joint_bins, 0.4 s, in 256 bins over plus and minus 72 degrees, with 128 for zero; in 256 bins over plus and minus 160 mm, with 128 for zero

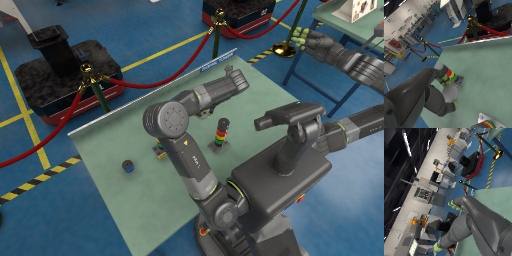R joints 49 116 27 132 -84 66 -20, 292 -268 562, 80 59 7, 59 -76 -27, 96, tips 15 -12 123, 21 106 124, 4 106 125, -13 107 122, -28 104 102. L joints 142 10 -105 106 109 -103 137, 380 44 268, 1 0 -100, -60 -80 -1, 42, tips 15 -17 124, 24 -73 125, 7 -75 125, -10 -43 56, -22 -42 51. Torso joints 257. Base. Camera -59 383 970, 47 -31 -83, -54 -84 1

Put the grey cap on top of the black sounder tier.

128 128 128 128 128 128 128 255 128 128 128 128 128 128 128 128 128 128 128 128 128 128 128 134 109 132 124 150 128 154 73 129 127 128 128 128 128 128 128 128 128 128 128 128 128 128 128 128 128 128
